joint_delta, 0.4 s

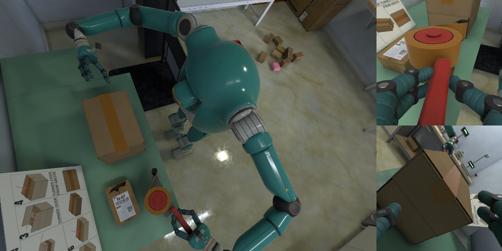R joints 44 61 -25 78 143 -84 -52, 466 -218 194, -13 97 -21, 53 25 81, 99, tips 0 -59 145, 12 57 147, -12 58 147. L joints -19 75 22 91 142 -71 -6, 345 451 135, 40 -79 -47, -91 -40 -9, 16, tips 0 19 146, 12 -14 146, -12 -15 145. Torso joints 467. Base. Camera 416 304 931, -31 -23 -92, -90 39 21

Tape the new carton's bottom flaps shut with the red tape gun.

R480457572496439468179500t500500500i500500500m500500500 L563449395428470494469485t500473488i500521490m500521490 B500500500
